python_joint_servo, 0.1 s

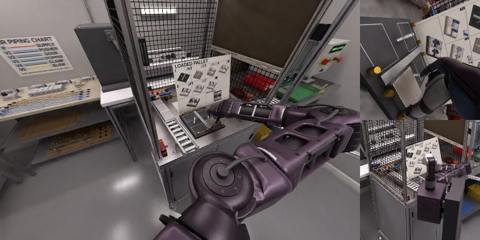R joints 83 132 -105 117 41 -41 29, 173 -607 56, -17 -40 -90, 90 -44 2, 47, tips 13 -2 104, 12 80 106, 5 37 62, -8 33 55, -17 33 50. Torso joints 688. Base. Head -60 43. Camera 90 -76 515, 36 -63 -68, -87 -50 0
arm.servo_j([1.454, 2.305, -1.837, 2.035, 0.714, -0.722, 0.499])
arm.gripper.move(0.047)
arm.move_thumb(0.013, -0.002, 0.104)
arm.move_index(0.012, 0.080, 0.106)
arm.move_middle(0.005, 0.037, 0.062)
arm.move_ring(-0.008, 0.033, 0.055)
arm.move_little(-0.017, 0.033, 0.050)
torso.move(0.688)
base.move(0.000, 0.000, 0.000)
head.move(-1.050, 0.751)

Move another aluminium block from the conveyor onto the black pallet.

arm.servo_j([1.365, 2.345, -1.652, 2.117, 0.878, -0.787, 0.416])
arm.gripper.move(0.048)
arm.move_thumb(0.013, -0.003, 0.104)
arm.move_middle(0.005, 0.036, 0.061)
arm.move_ring(-0.008, 0.034, 0.055)
arm.move_little(-0.017, 0.033, 0.051)
torso.move(0.685)
